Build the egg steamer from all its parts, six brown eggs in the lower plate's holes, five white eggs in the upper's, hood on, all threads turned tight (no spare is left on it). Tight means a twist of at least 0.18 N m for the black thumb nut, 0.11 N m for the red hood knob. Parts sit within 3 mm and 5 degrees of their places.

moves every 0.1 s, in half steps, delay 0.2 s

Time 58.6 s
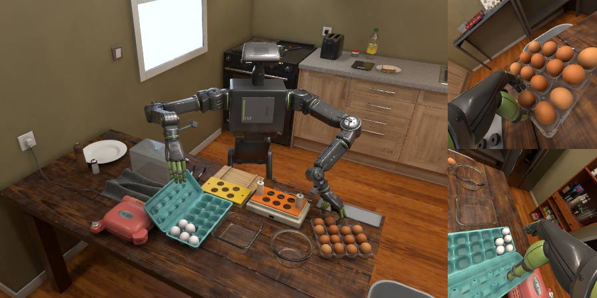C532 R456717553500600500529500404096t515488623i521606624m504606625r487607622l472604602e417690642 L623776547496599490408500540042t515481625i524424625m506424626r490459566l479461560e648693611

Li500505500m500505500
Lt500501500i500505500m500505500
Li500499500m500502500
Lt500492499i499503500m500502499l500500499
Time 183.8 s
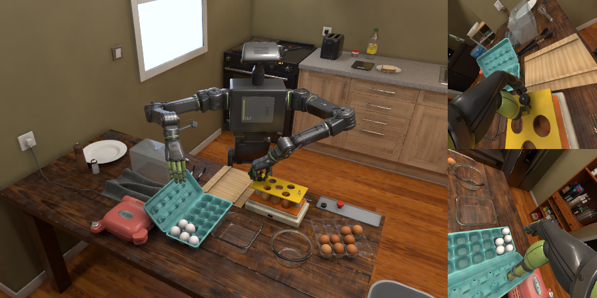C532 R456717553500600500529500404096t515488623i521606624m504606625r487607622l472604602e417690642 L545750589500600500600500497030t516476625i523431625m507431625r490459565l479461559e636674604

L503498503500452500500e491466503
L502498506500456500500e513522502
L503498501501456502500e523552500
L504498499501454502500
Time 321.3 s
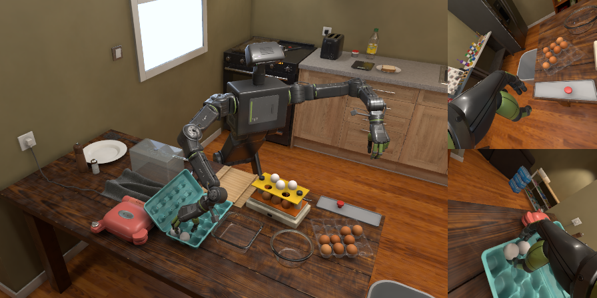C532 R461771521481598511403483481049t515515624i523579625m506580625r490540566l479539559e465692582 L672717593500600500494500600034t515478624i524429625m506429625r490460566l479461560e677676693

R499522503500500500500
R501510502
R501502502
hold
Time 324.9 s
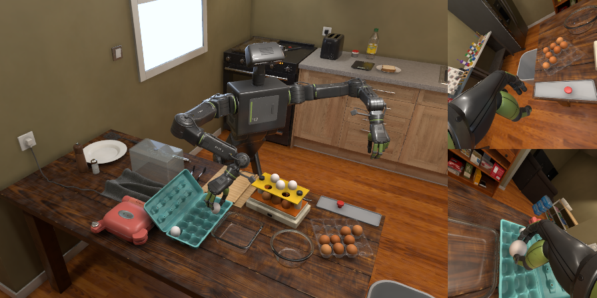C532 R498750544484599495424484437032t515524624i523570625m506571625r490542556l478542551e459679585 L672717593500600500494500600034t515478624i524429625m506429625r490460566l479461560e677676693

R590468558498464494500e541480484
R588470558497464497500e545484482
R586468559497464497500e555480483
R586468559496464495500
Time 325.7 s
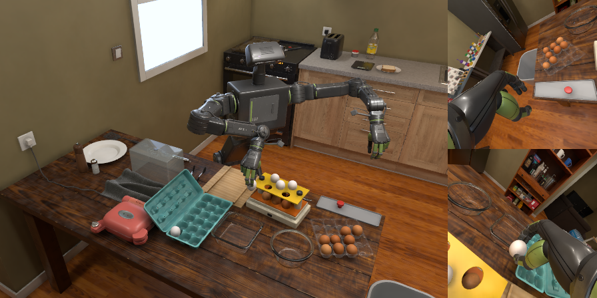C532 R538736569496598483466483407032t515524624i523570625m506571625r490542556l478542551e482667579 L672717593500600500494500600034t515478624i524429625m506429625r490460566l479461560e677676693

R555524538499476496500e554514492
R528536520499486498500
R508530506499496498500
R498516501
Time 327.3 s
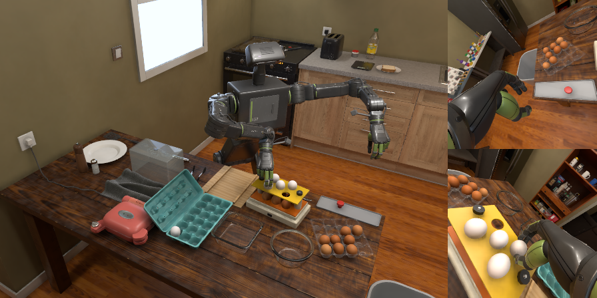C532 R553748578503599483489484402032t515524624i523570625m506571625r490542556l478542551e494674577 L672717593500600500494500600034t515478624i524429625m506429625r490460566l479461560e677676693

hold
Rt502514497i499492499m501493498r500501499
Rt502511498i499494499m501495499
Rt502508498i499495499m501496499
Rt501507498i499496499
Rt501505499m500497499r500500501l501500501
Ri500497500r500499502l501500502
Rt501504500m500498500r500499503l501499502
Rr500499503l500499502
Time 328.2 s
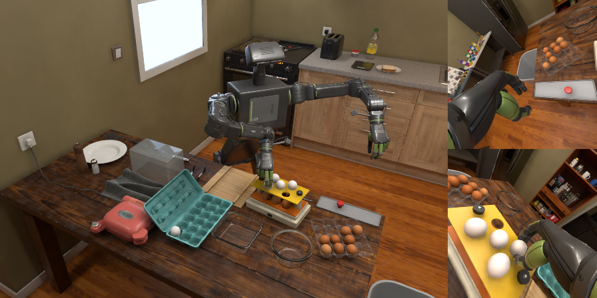C532 R553748578503598483489483402033t516523624i523571625m507571625r490543556l478542551e494674577 L672717593500600500494500600034t515478624i524429625m506429625r490460566l479461560e677676693

Rt500503500i500498500m500498500
Rt500501500i500499500m500499500r500500499l500501500
Rt500499500i500501500m500501500l500501499
Rt500497500i500503500m500503500
Rt500497500i500503500
R498500501
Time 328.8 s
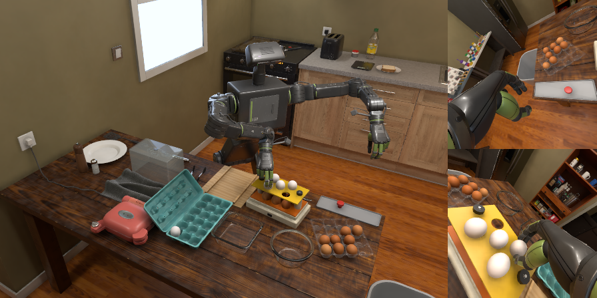C532 R553748578503599483489484402036t515522624i524572626m506573625r490542558l478541553e494674577 L672717593500600500494500600034t515478624i524429625m506429625r490460566l479461560e677676693

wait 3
Rt500499500i500501500r500500501l501499501
Rr500499504l501499503
Rl500500503
Rt500499500l500500503
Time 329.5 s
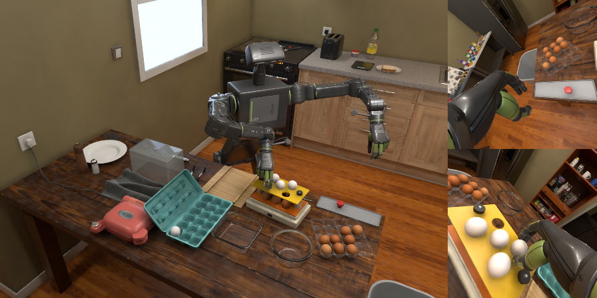C532 R553748578503599483489484402041t515519624i524575626m506575625r490542558l478541553e494674577 L672717593500600500494500600034t515478624i524429625m506429625r490460566l479461560e677676693

R496496501r500500502l500500503
R496492501m500501500r500500502
R498484501
R496474499r500500502l500500501e495478504
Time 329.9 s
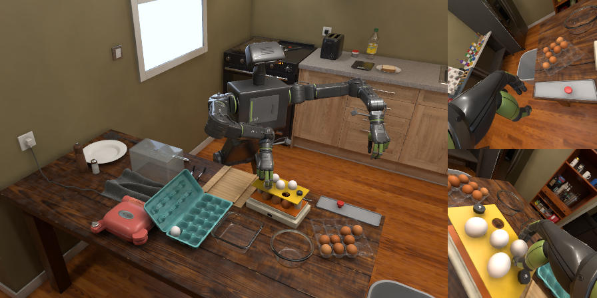C532 R553748578503599483489484402042t515518624i524576626m506575625r490541562l478541557e494674577 L672717593500600500494500600034t515478624i524429625m506429625r490460566l479461560e677676693

R483462493500502500500r500500502l500499501
R468456481500504500500
R443478465500508500500r500500502
R422506451500510500500l501499501e412502516
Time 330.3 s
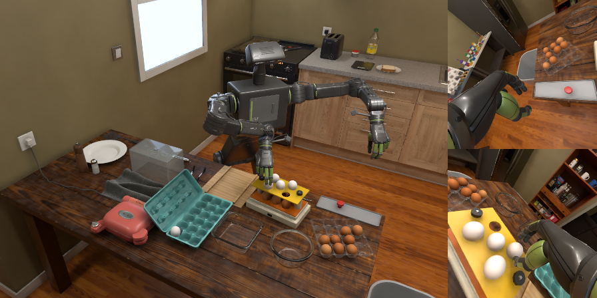C532 R551742577503599483488484402043t515518624i524576626m506576625r490541565l478540558e488669578 L672717593500600500494500600034t515478624i524429625m506429625r490460566l479461560e677676693

R410520447499512498500e402510521
R410520447499512498500e408514528
R410520449498512501500e411516531
R411520450498512501500e413530536
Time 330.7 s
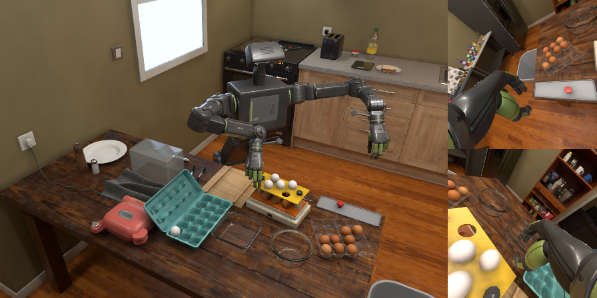C532 R535743566502599483481484403043t515518624i524576626m506576625r490541566l479539559e468670583 L672717593500600500494500600034t515478624i524429625m506429625r490460566l479461560e677676693

R412522452500512500500e413542543
R408522454500512500500e413542549
R407522456497512499500e423540552
R407520458497514499500
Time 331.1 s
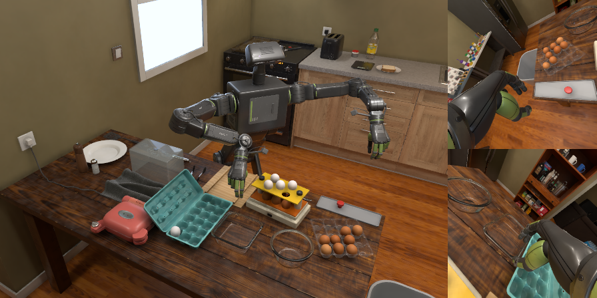C532 R516748555500599483472484405043t515518624i524576626m506576625r490541566l479539559e449678592 L672718593500600500494500600034t515478624i524429625m506429625r490460566l479461560e677676693

R406522461500514500500
R406522461498512501500
R405522463498512501500
R403522466498512501500
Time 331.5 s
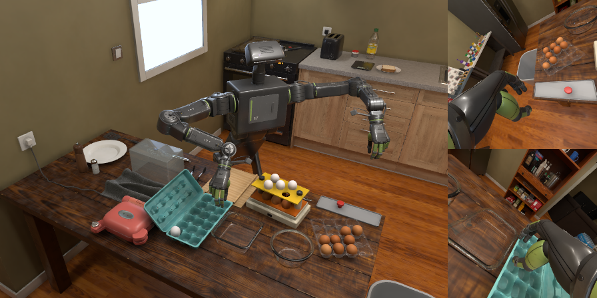C532 R495753546499599483463484408043t515518624i524576626m506576625r490541566l479539559e436683603 L672717593500600500494500600034t515478624i524429625m506429625r490460566l479461560e677675693

R403520466497512499500
R404520468499514498500
R405522469500514500500
R405522471498514501500
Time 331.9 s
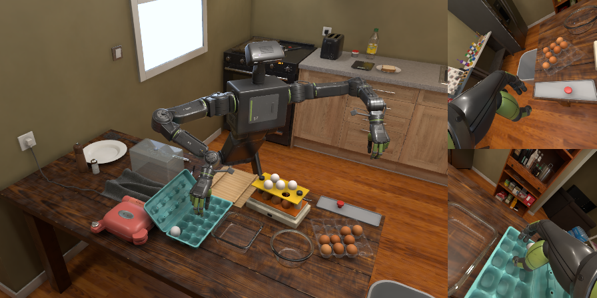C532 R474758538498598482455483412043t515518624i524576626m506576625r490541566l479539559e429686612 L672717593500600500494500600034t515478624i524429625m506429625r490460566l479461560e677675693

R414518477498512501500
R424516482498510501500
R449514488
R473512495500504500500
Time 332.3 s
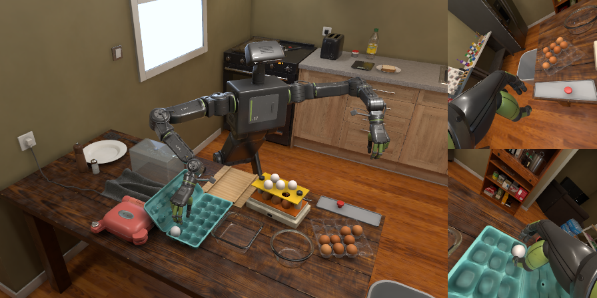C532 R455763532496598482447483417043t515518624i524576626m506576625r490541566l479539559e427687616 L672717593500600500494500600034t515478624i524429625m506429625r490460566l479461560e677675693

hold
R501500502
hold
hold
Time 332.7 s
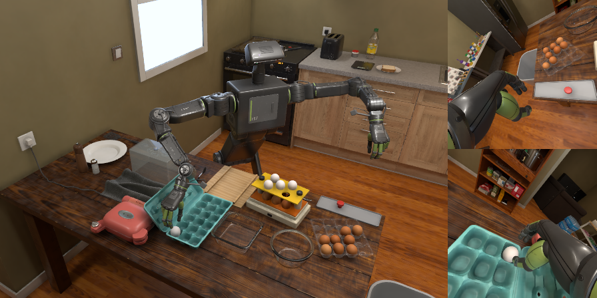C532 R449766530496598483445483418043t515518624i524576626m506576625r490541566l479539559e427687616 L672717593500600500494500600034t515478624i524429625m506429625r490460566l479461560e677675693

hold
hold
R501508502t500496500i500504500m500504500
R501522502
R501534502498500501500m500503500
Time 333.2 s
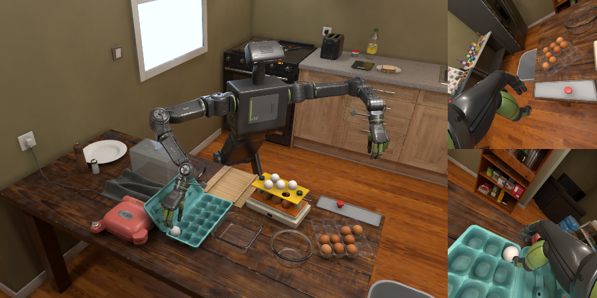C532 R449766530496598482445483418044t515518624i524576626m506577626r490541566l479539559e427687615 L672717593500600500494500600034t515478624i524429625m506429625r490460566l479461560e677675693

R501538504
R501534504
R499524503
R501514502
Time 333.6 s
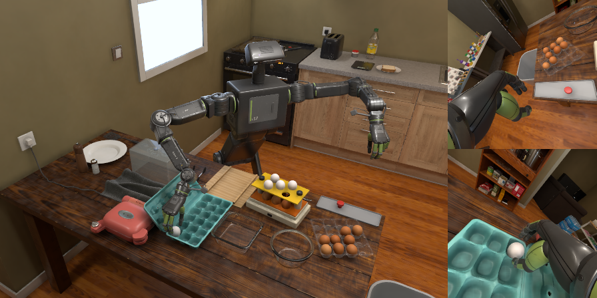C532 R450774531496598482445482418050t515515624i524579626m506580626r490541566l479539559e429689612 L672717593500600500494500600034t515478624i524429625m506429625r490460566l479461560e677675693

hold
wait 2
Rt500506500i500494500m500495500
hold
Ri500494500m500495500
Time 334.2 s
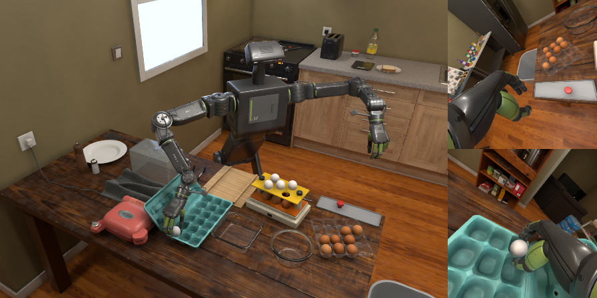C532 R450776531496598482445482418050t515515624i524579626m506579625r490541566l479539559e430689611 L672717593500600500494500600034t515478624i524429625m506429625r490460566l479461560e677675693

Rt500505500i500493500m500495500
Rt500504500i500493500m500495500
Rt500501500i500498500m500495500
Rt500504499i499496499m500498499
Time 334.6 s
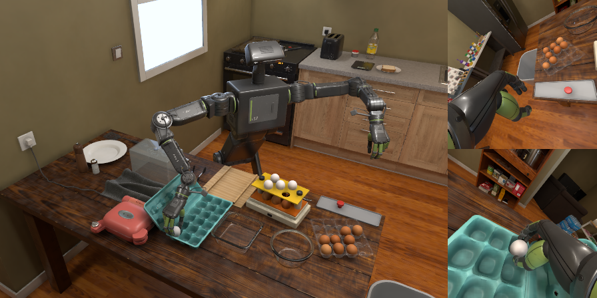C532 R450776530496598482445482418037t515520625i524572626m506573626r490541566l479539559e430689611 L672717593500600500494500600034t515478624i524429625m506429625r490460566l479461560e677675693

Rt501512497i499494498m500496498r500500497l500501498
Rt501518496i499491498m500494498l500500497
Rt501518496i499491498m500493498
Rt501518496i499489498m499492498r499500497l501500498
Rl501501498
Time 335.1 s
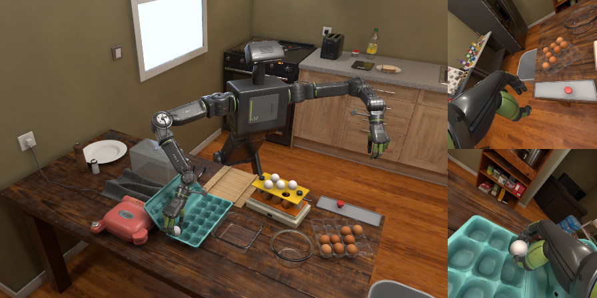C532 R450776531496598482445482418035t515522624i524571626m507572625r491541564l479539557e430689611 L672717593500600500494500600034t515478624i524429625m506429625r490460566l479461560e677675693

Rr500500497l501501498
Rr500500497l500500498
hold
R498492501t502518496r500501497l500500498
R499482498
R499466498
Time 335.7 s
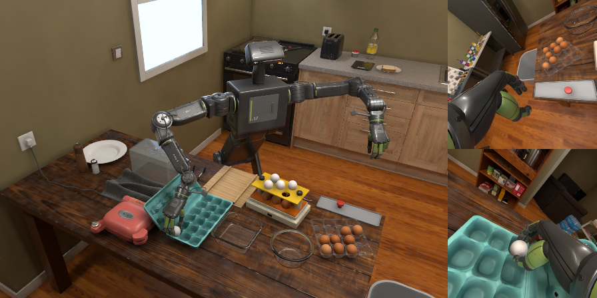C532 R450776530496598482445482418034t515522624i524570626m506571625r490540559l479540554e430689611 L672717593500600500494500600034t515478624i524429625m506429625r490460566l479461560e677675693

R499448498r500501498l500501499
R500444500
R501454502
R499472503r499501499l500501499
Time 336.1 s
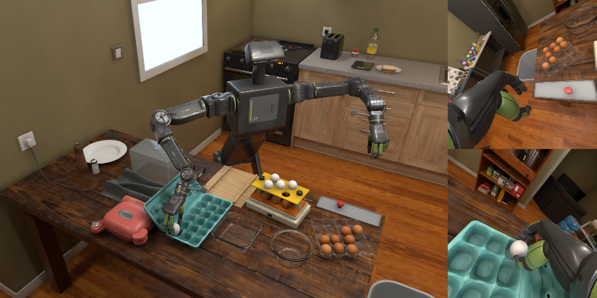C532 R449768530496598482445482418034t515522624i524570626m506571625r490542557l479540552e427688615 L672717593500600500494500600034t515478624i524429625m506429625r490460566l479461560e677675693

hold
R501496502
hold
hold
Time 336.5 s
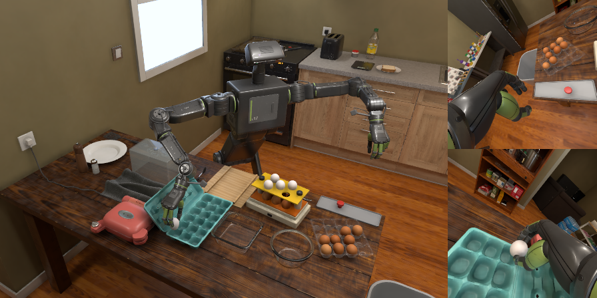C532 R449764530496598482445482418034t515522624i524570626m506571625r490543556l478542551e426687616 L672717593500600500494500600034t515478624i524429625m506429625r490460566l479461560e677675693

hold
R512494504500498500500
R529490509
R555482517502496499500
R578476524504492501500
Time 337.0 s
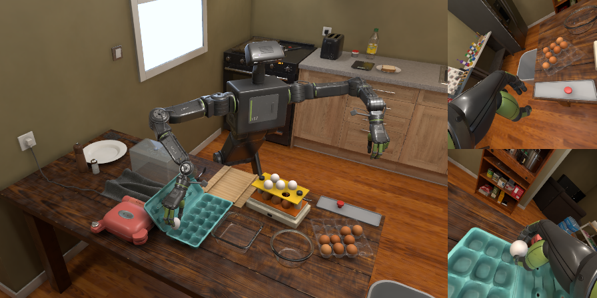C532 R452763531496598482446482418034t515522624i524570626m506571625r490543556l478542551e427687616 L672717593500600500494500600034t515478624i524429625m506429625r490460566l479461560e677675693

R594472527504490501500
R603472530504490501500
R606470531504492501500
R603470530504492501500e536490452 Le499500498
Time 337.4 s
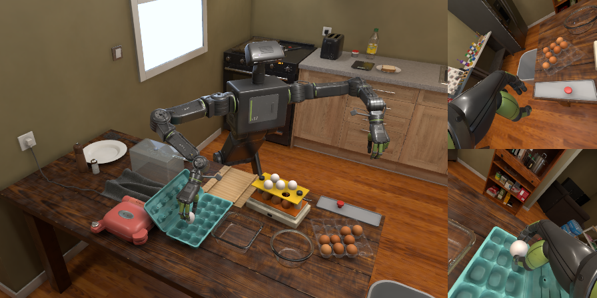C532 R472758536497599484451485414034t515522624i524570626m506571625r490543556l478542551e430687611 L672717593500600500494500600034t515478624i524429625m506429625r490460566l479461560e677675693

R603472530506490500500e544488449
R603470530506490500500e551488444
R604470532504490501500e555486445
R603470530504490499500e563482444
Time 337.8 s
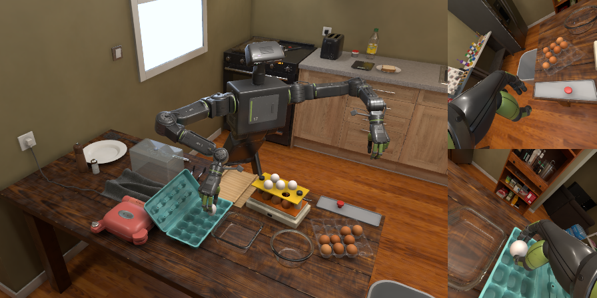C532 R497751543497599488458488410034t515522624i524570626m506571625r490543556l478542551e439685600 L672717593500600500494500600034t515478624i524429625m506429625r490460566l479461560e677675693

R604472532506490500500e568482445
R603470530504492501500e577482446
R603474530504492501500e584486450
R602472530506490500500e587486457
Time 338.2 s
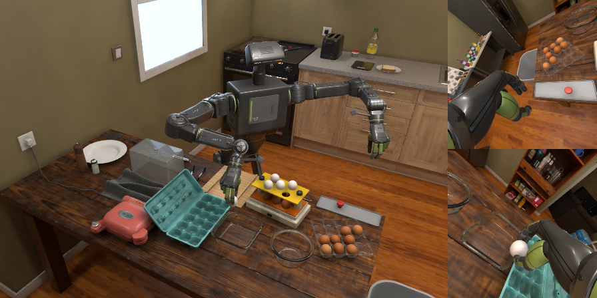C532 R517746549498600491463490407034t515522624i524570626m506571625r490543556l478542551e454681588 L672717593500600500494500600034t515478624i524429625m506429625r490460566l479461560e677675693

R602468530506490498500e587482464
R602470530504490499500e591482469
R603472530504490499500
R604472532504490501500
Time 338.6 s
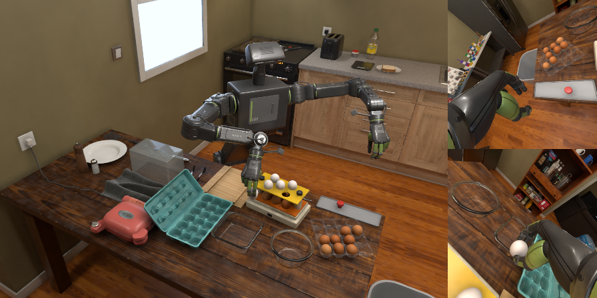C532 R540740555498600494470494405034t515522624i524570626m506571625r490543556l478542551e473677580 L672717593500600500494500600034t515478624i524429625m506429625r490460566l479461560e677675693

R602472530504490501500
R599476529504490499500e595488495
R585500526504492499500e584500498
R564524520504494499500e566514501
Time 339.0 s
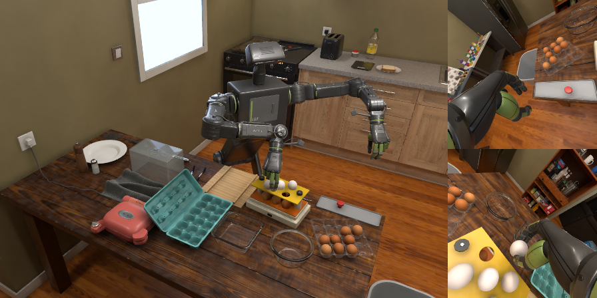C532 R563735562498600497477497403034t515522624i524570626m506571625r490543556l478542551e494675577 L672717593500600500494500600034t515478624i524429625m506429625r490460566l479461560e677675693

R534536512
R510532505
R498516501
hold
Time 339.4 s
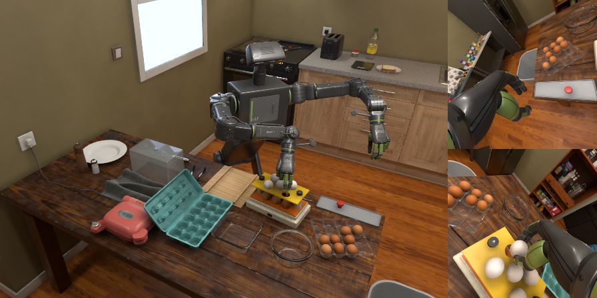C532 R572741564498600499480499402034t515522624i524570626m506571625r490543556l478542551e504679577 L672717593500600500494500600034t515478624i524429625m506429625r490460566l479461560e677675693

hold
Ri498490497m501492497
hold
hold
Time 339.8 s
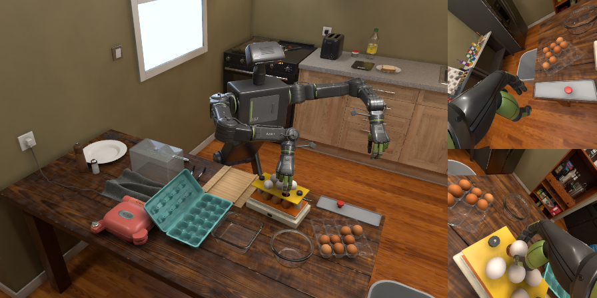C532 R572742564498600499480498402034t515522624i524570626m506571625r490543556l478542551e504679577 L672717593500600500494500600034t515478624i524429625m506429625r490460566l479461560e677675693

R496498501
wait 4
R496498501
hold
hold
hold
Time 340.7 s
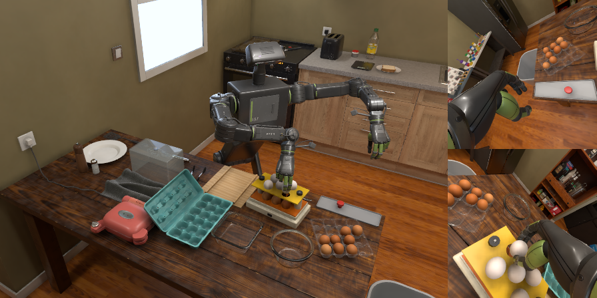C532 R572742564498600499480498402034t515522624i524570625m507571625r490543556l478542551e504679577 L672717593500600500494500600034t515478624i524429625m506429625r490460566l479461560e677675693

R497506499
R497516499498500501500
R497524499
R497524499497500499500
R498520501
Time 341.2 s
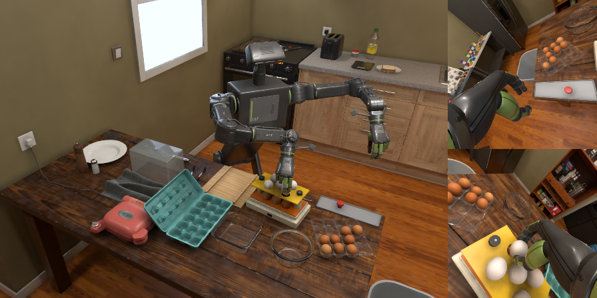C532 R572745564498600498480498402034t515522624i524570625m507571625r490543556l478542551e504681577 L672717593500600500494500600034t515478624i524429625m506429625r490460566l479461560e677675693

R498514501
R498504501
hold
hold
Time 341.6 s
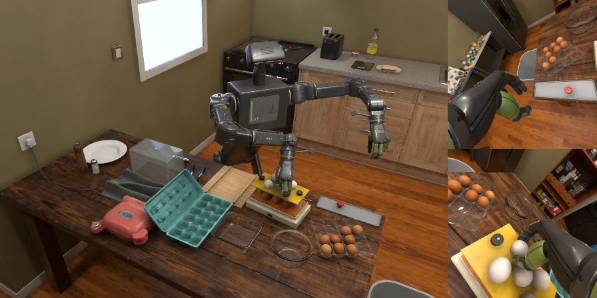C532 R572749563498600497480497402034t515522624i524570625m507571625r490543556l478542551e504683577 L672717593500600500494500600034t515478624i524429625m506429625r490460566l479461560e677675693

Rt502515497i498491498m500494498
Rt502512498i498493499m500496499
Rt501509499i499494499
Rt501508499i499495499m500497500
Rt501506499m500498500r500500501
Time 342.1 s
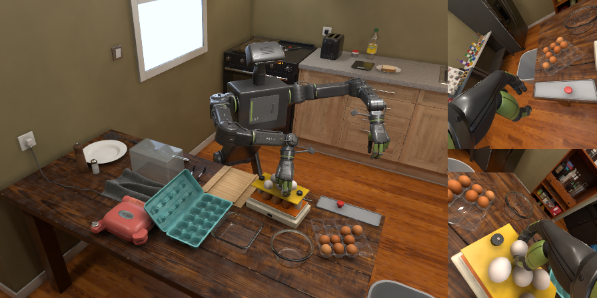C532 R572749563498600497480497402035t516521624i524570626m507571625r490543556l478542551e504683577 L672717593500600500494500600034t515478624i524429625m506429625r490460566l479461560e677675693

Rt501506499i499496499r500500502l501499501
Rt501505499r500499502l501499502
Rm500498499r500499503l501499503
Rt500503500i500497500m500499500r500499501l500500501 L496496501t500504500i500496500m500496500
Rt500501500i500499500r500500499l500500499 L496484501
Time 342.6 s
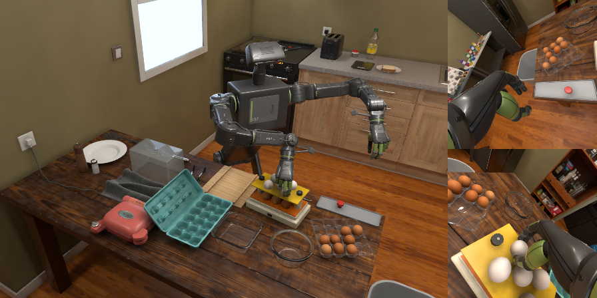C532 R572749563498600497480497402036t516521624i524571626m507572625r490542558l479541553e504683576 L672717593500600500494500600034t515478624i524429625m506429625r490460566l479461560e677675693

Rt500499500i500501500m500501500 L494478500t500503500
Rt500497500i500503500m500503500r500501499 L484504495
Rt500497500i500503500m500503500 L469540490
R498498501 L459572485500498500500
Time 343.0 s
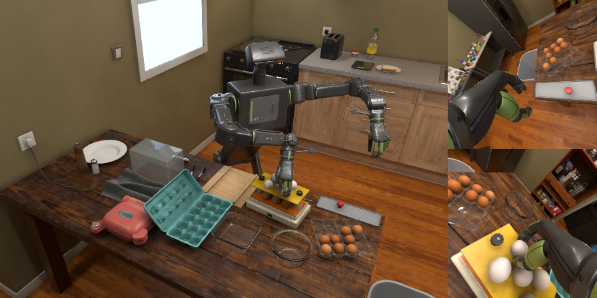C532 R572749563498600497480497402038t515520625i524572626m507573626r490542558l478541552e504683576 L672715593500600500494500600041t515481624i524425625m506425625r490460566l479461560e677675692

R498492501i500502500 L456586482
R498482501t500501500r500498503l500500502 L454594482500498500500
R494470500t500501500r500498504l501499505 L452592483
R478456491500502500500r500499503e481472500 L452594483e496520459
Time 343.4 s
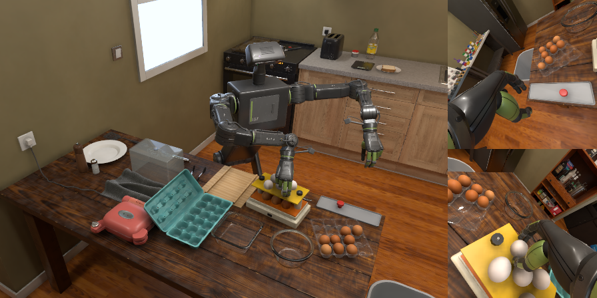C532 R572748564498600497480497402043t515517625i524575626m507575626r490542558l478541552e504683577 L663732589500600500493500600041t515481624i524425625m506425625r490460566l479461560e677679687

R459448480500506500500r500500502l500500503e462466500 L452592483498498501500e494522453
R433452466502510499500r500500502l500500502e437472501 L452594483e491528450
R414466454502512499500l500500502e418486503 L452594483500498500500
R406472448501512497500r500500502e414488509 L456584482
